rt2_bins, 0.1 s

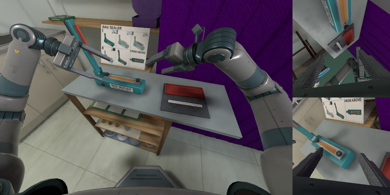R 573 -43 195, 56 60 -57, 23 -78 -58, 97. L 537 203 205, 3 -87 -50, 81 -27 53, 94. Base. Camera 134 2 448, 68 1 -74, 1 -100 0

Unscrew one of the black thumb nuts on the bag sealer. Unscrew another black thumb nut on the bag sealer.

0 130 132 126 126 137 117 67 133 123 128 138 125 119 68 128 128 128
